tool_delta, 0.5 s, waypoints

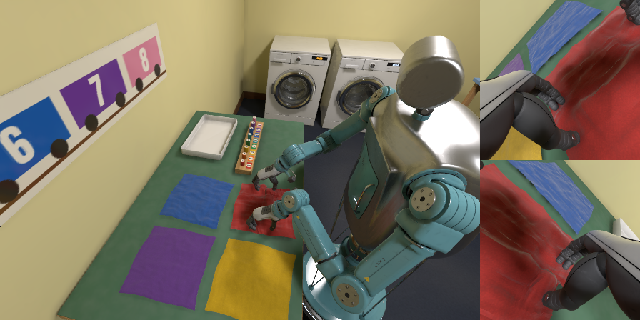R 120 801 718, 6 100 -1, -98 6 20, 50, tips 15 14 124, 21 79 125, 4 79 125. L 95 801 523, 6 100 -1, 98 -6 -20, 50, tips 15 -14 124, 21 -79 125, 4 -79 125. Base. Camera 818, 0 66 75, 100 -1 0

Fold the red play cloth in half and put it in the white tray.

R499499504501500500498t500503500i500498500m500498500 L500500504500500500498t500497500i500503500m500503500 B500500500
